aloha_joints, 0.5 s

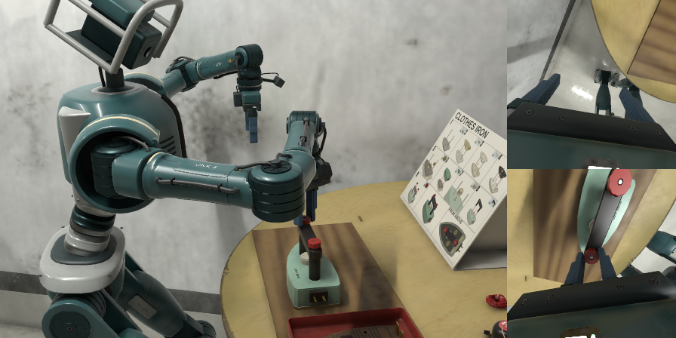R joints 89 34 -85 109 91 -94 134, 414 -104 927, 0 0 -100, -85 -52 0, 26. L joints 97 73 -77 125 -76 106 -125, 341 297 1009, 0 1 -100, 0 -100 -1, 110. Torso joints 339. Base. Camera 203 -1235 1467, 9 93 -35, 99 -10 -4
[1.699, 1.272, -1.337, 2.188, -1.329, 1.843, -2.190, 1.00, 1.558, 0.600, -1.490, 1.910, 1.586, -1.644, 2.331, 0.23, 0.339, 0.000, 0.000, 0.000]

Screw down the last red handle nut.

[1.699, 1.272, -1.337, 2.188, -1.329, 1.843, -2.190, 1.00, 1.557, 0.600, -1.490, 1.910, 1.585, -1.644, 2.296, 0.37, 0.339, 0.000, 0.000, 0.000]
